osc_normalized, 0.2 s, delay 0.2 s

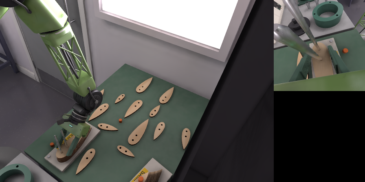R 600 -176 51, -46 -56 -69, -78 63 0, 52. Camera 816 -636 827, 11 71 -70, 99 -11 4

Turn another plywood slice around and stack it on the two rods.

[-0.001, -0.002, 0.000, 0.000, 0.000, -0.001, -0.26]
